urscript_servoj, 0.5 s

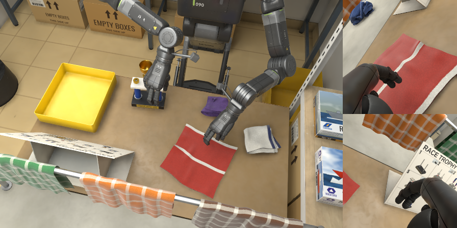R joints 114 27 -112 100 71 -75 94, 532 -106 258, 0 0 -100, 96 -29 0, 57, tips 15 11 125, 24 83 125, 6 83 125, -10 40 66, -21 39 60. L joints 37 26 -36 92 42 -69 0, 536 127 59, 2 -1 -100, -82 57 -2, 88, tips 14 5 124, 23 -98 125, 6 -98 126, -10 -41 66, -21 -39 59. Torso joints 346. Base. Camera 1178 70 1173, -53 -11 -84, -22 98 1
servoj([1.9931, 0.4659, -1.9603, 1.7453, 1.2384, -1.3124, 1.6340]) # right
rq_move(103) # right
set_thumb([0.015, 0.011, 0.125]) # right
set_index([0.024, 0.083, 0.125]) # right
set_middle([0.006, 0.083, 0.125]) # right
set_ring([-0.010, 0.040, 0.066]) # right
set_little([-0.021, 0.039, 0.060]) # right
servoj([0.6518, 0.4515, -0.6284, 1.6027, 0.7249, -1.2122, -0.0051]) # left
rq_move(21) # left
set_thumb([0.014, 0.005, 0.124]) # left
set_index([0.023, -0.098, 0.125]) # left
set_middle([0.006, -0.098, 0.126]) # left
set_ring([-0.010, -0.041, 0.066]) # left
set_little([-0.021, -0.039, 0.059]) # left
set_torso([0.346])
set_base([0.000, 0.000, 0.0000])

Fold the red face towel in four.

rq_move(102) # right
set_thumb([0.015, 0.010, 0.125]) # right
set_little([-0.020, 0.039, 0.060]) # right
servoj([0.6363, 0.6000, -0.5673, 1.5375, 1.0360, -1.1697, -0.3742]) # left
rq_move(22) # left
set_thumb([0.015, 0.005, 0.124]) # left
set_middle([0.006, -0.099, 0.126]) # left
set_ring([-0.010, -0.041, 0.065]) # left
